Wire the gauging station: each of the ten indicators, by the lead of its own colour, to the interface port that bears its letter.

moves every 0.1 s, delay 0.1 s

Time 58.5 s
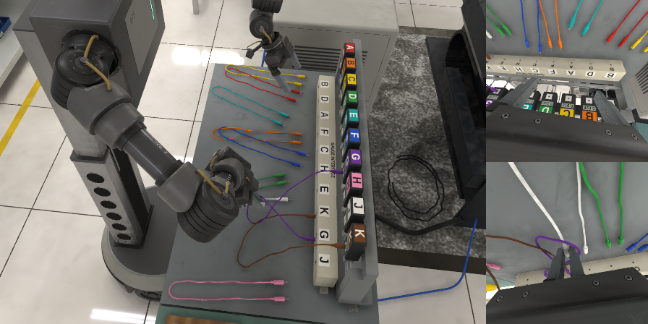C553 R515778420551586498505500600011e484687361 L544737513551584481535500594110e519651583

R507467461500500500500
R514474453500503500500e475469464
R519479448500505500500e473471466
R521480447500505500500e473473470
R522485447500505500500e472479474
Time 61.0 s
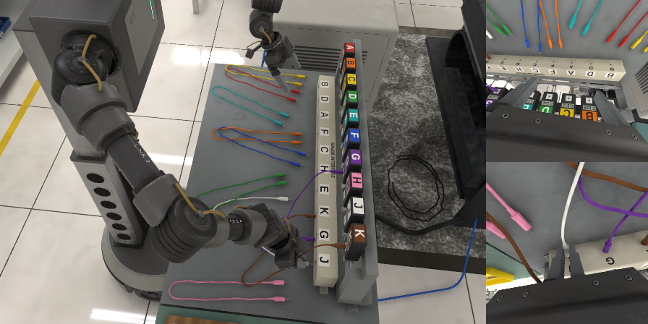C553 R546782373550586494512500599011e474680347 L544737513551584481535500594110e519651583

R518498498
R519498498
hold
R516497498
R513498499
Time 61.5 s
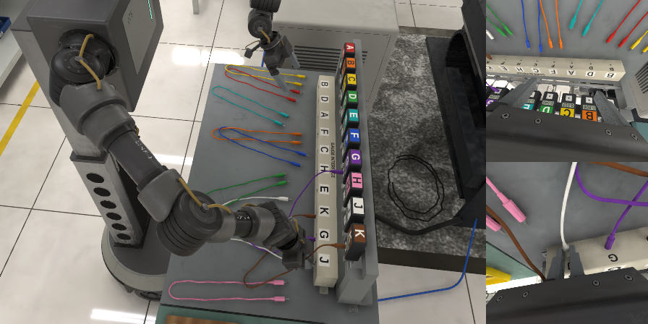C553 R550782372548588494512501599011e478680350 L543737513551584481535500594110e519651582

hold
L502501500
R510498500
R503498500
R500498500500500497511
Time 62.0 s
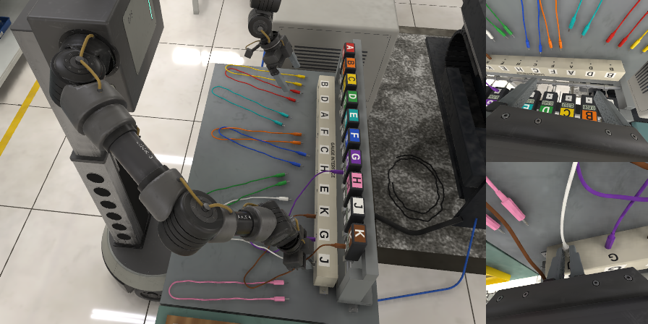C553 R550782372547588494512501599011e478680350 L543737513551584481535500594110e519651583

Re498497497
hold
hold
R498500500 L499500499
hold
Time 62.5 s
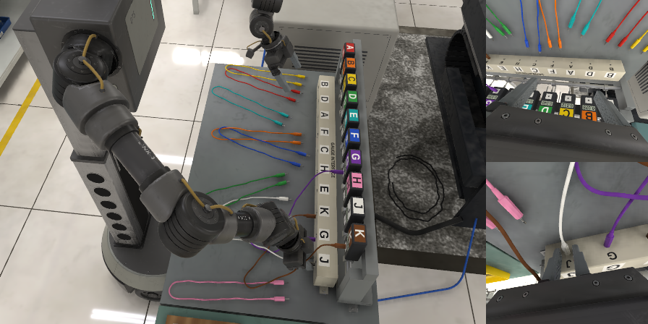C553 R551782373549587494512501599022e477679349 L544737514551584481535500594110e519651583

hold
hold
R500499501 L500500501
R499498501
R496491501
